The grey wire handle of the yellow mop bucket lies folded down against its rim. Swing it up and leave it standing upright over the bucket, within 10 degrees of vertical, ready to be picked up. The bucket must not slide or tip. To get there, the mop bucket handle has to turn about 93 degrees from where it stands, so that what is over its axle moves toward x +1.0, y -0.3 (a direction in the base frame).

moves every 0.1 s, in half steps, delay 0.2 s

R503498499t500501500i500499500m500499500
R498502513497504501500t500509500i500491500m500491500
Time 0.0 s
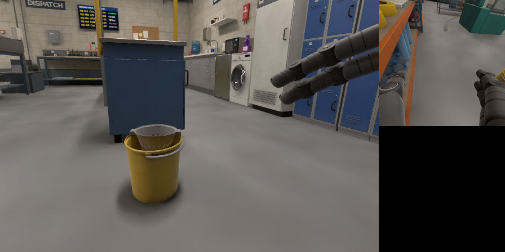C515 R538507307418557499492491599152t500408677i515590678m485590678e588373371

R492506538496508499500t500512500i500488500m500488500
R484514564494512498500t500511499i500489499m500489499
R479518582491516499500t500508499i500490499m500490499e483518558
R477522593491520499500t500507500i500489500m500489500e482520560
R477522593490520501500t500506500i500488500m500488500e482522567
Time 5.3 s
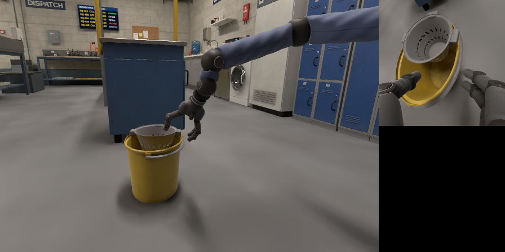C515 R489571492457581541590538519096t500440676i515558678m485558678e617460503

R494562501502498501500
R491554499e478528486
R484538502e477526487
R478522500
R478498497
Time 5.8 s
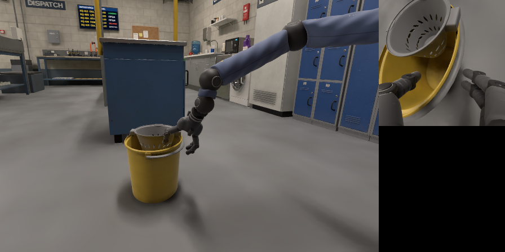C515 R487588493457581541590538521096t500440676i515558678m485558678e612464499

R485478497
R493460500
R498450499
R500444500
R500444500
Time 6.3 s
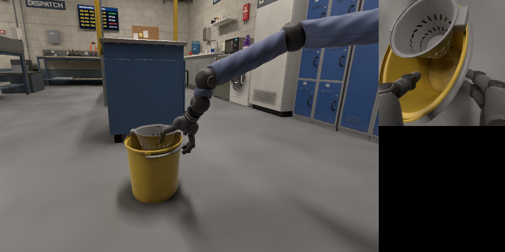C515 R482585493456580540590538521096t500440676i515559678m485558678e610465498

R494442498
R487438498
R475430498i500499500
R467430500498500499500e479478484
R458432499
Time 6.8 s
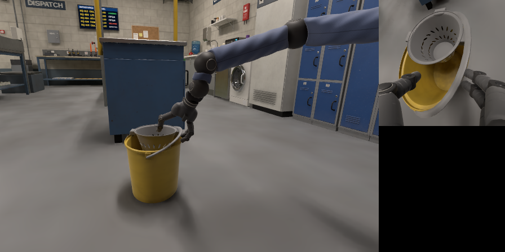C515 R480569493456580540590539521096t500440676i515559678m485558678e613462500

R448434499
R443446499498500499500
R442454497i500498500
R443462499499498502500
R443470499499498502500
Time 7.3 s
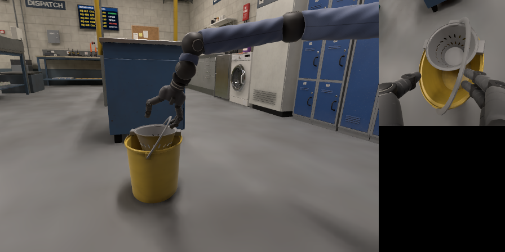C515 R467554493457582538590538520096t500440676i515559678m485558678e606457494

R451478499i500499500
R458484499500500500500i500501500
R467488500
R475492498500498500500
R483492501
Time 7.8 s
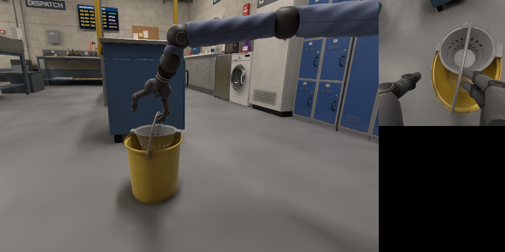C515 R453548492457583537590538520096t500440676i515558678m485558678e595455484

R487492498499500502500
R494494498
hold
hold
hold
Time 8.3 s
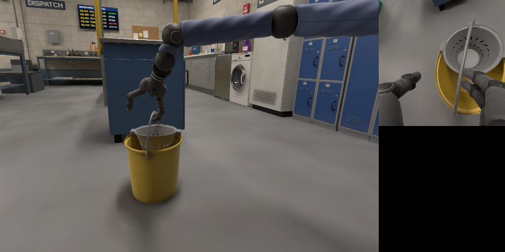C515 R449548492457583536590538521096t500440676i515559678m485558678e591454480

hold
hold
R503496502
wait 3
R515486495t500492500i500508500m500509500e502496504
R532474492t500484500i500516500m500517500e517490518
R548448486t500478500i500519500m500519500
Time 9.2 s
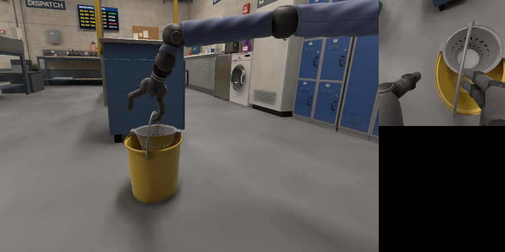C515 R449548492457583536590538521096t500440676i515559678m485558678e592455481

R556428477t500478501i500523500m500523500
R555416471t500486501
R549408470i500510500m500510500
R541410470t500494499i500503500m500503500
R532420473t500497499e509476504
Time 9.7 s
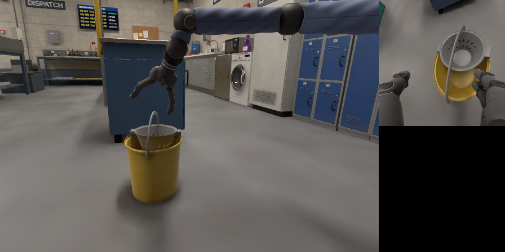C515 R461534488456582536590539521152t500412677i515587678m485587678e602450490

R525440480
R516458487
R509478494
hold
hold
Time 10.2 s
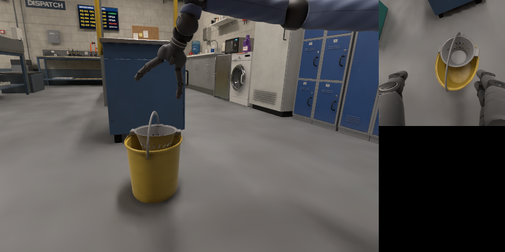C515 R469516482456582536590539521152t500408677i515590678m485590678e606445493

R501496498
hold
hold
R501496498
hold
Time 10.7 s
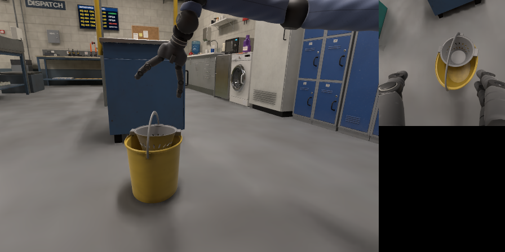C515 R470515482457583536590538521152t500408677i515590678m485590678e606445493

R501496498
hold
hold
hold
hold
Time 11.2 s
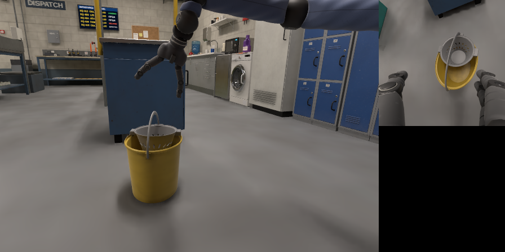C515 R469515481457583536590538521152t500408677i515590678m485590678e606444493

done
